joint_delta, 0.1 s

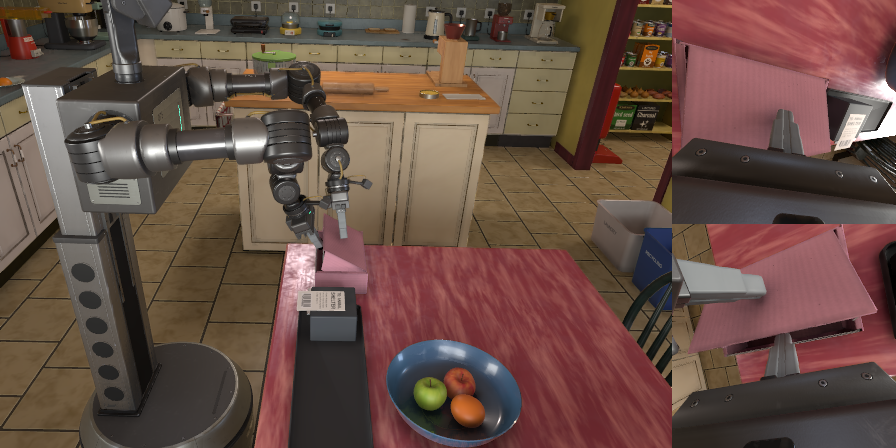R joints 98 0 -121 108 -55 -28 16, 504 1 101, 41 17 -89, 2 -98 -17, 0. L joints 94 16 -113 91 -42 1 -11, 575 19 122, 15 -42 -90, 2 -90 43, 0. Torso joints 715. Base. Camera 552 -1214 832, 0 88 -48, 100 2 3

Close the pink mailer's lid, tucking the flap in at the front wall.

R490500494495505489494501 L493500498502503494498500 B500500500
